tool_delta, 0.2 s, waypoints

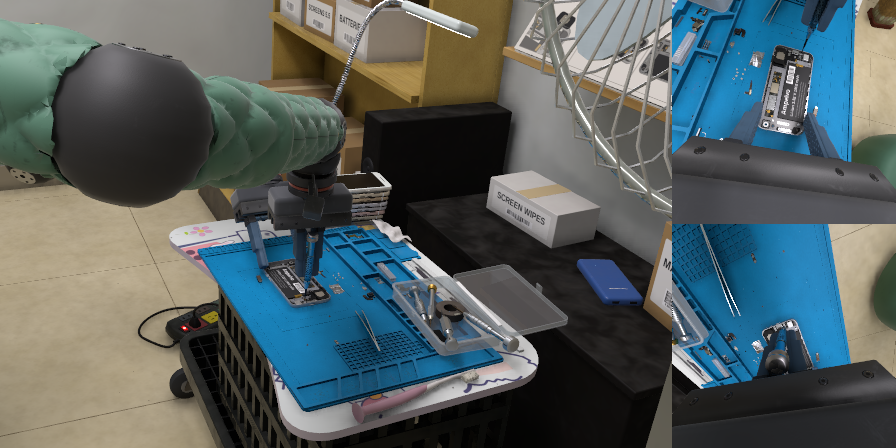R -9 548 1000, 0 100 0, -96 0 -29, 10. L -50 594 1111, 30 74 -60, -89 -1 -45, 57. Base. Camera 618, 3 43 90, 100 -6 0

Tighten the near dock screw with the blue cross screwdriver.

R499500497500500500491 L498500502500500500501 B500500500
